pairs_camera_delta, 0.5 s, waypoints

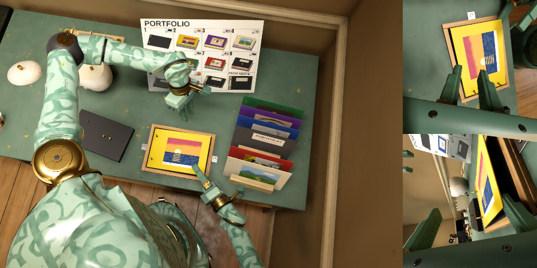R -8 131 1175, -54 -74 41, 23 34 91, 88. L -46 -64 1111, 13 61 78, -56 69 -45, 24. Base. Camera 2019, 0 -29 -96

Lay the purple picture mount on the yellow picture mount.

R: position x=+25 y=+34 z=-26 | L: position x=+147 y=-35 z=+11 rotation rx=-1.0 ry=-2.5 rz=-13.9 | base forward=+0 left=+0 turn_left=+0.0
